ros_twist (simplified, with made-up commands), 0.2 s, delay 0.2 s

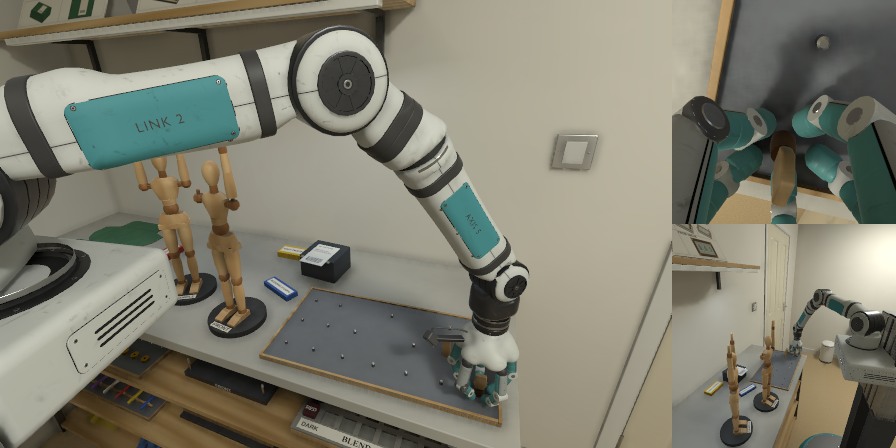R 403 -515 25, 0 0 -100, 73 -68 0, 29, tips 0 -22 147, 22 -7 146, 14 18 147, -13 18 147, -22 -7 146. Camera -141 -408 600, 88 26 -41, 26 -96 -4

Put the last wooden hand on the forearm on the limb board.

twist: {linear: {x: 0.000, y: 0.000, z: 0.000}, angular: {x: 0.00, y: 0.00, z: 0.00}}
gripper: {position: 0.014}
thumb: {thumb_x: 0.000, thumb_y: 0.016, thumb_z: 0.000}
index: {index_x: -0.013, index_y: 0.004, index_z: 0.000}
middle: {middle_x: -0.013, middle_y: -0.017, middle_z: 0.001}
ring: {ring_x: 0.013, ring_y: -0.017, ring_z: 0.001}
little: {little_x: 0.013, little_y: 0.004, little_z: 0.000}
